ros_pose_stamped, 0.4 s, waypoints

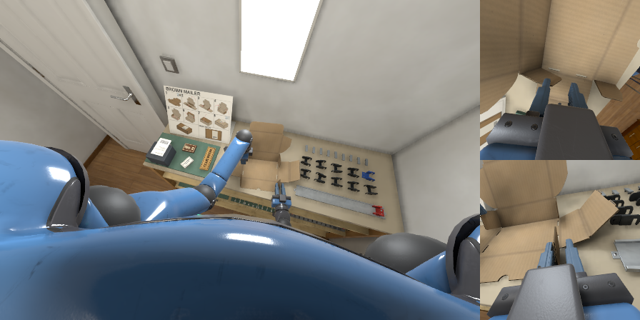R 400 -169 882, 97 6 -25, 6 -100 -1, 22. L 514 52 931, 3 -1 -100, -100 -6 -3, 35. Base. Head 9 63. Camera 90 9 1751, 45 7 -89, 15 -99 0
right_pose: {position: {x: 0.4000, y: -0.1688, z: 0.8821}, orientation: {x: -0.789, y: -0.023, z: -0.614, w: 0.022}}
right_gripper: {position: 0.0224}
left_pose: {position: {x: 0.5141, y: 0.0519, z: 0.9308}, orientation: {x: -0.729, y: 0.684, z: -0.014, w: 0.009}}
left_gripper: {position: 0.0354}
base: {forward: 0.0000, left: 0.0000, turn_left: 0.000}
head: {pan: 0.151, tilt: 1.099}

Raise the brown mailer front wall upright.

right_pose: {position: {x: 0.4026, y: -0.1688, z: 0.8814}, orientation: {x: -0.796, y: -0.023, z: -0.604, w: 0.021}}
right_gripper: {position: 0.0004}
left_pose: {position: {x: 0.5136, y: 0.0527, z: 0.9237}, orientation: {x: -0.729, y: 0.684, z: -0.009, w: 0.004}}
left_gripper: {position: 0.0357}
base: {forward: 0.0001, left: 0.0001, turn_left: 0.000}
